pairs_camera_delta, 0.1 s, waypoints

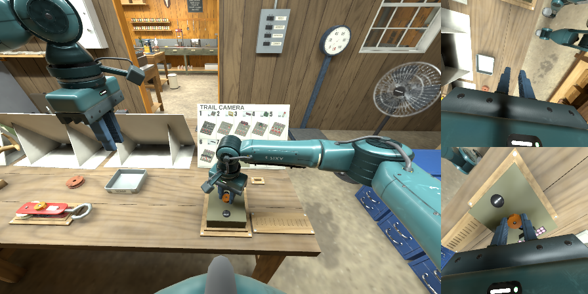R 20 172 533, -2 79 61, -88 -31 37, 28. L -233 -12 339, -3 79 62, -1 62 -79, 18. Base. Head 0 37. Camera 1399, 0 -80 -61

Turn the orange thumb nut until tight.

R: position x=+2 y=+0 z=+0 rotation rx=-0.5 ry=+21.6 rz=+16.2 grip=-12 | L: position x=+1 y=+0 z=+0 | base forward=+0 left=+0 turn_left=+0.0 | head pan=+0.1 tilt=-0.1
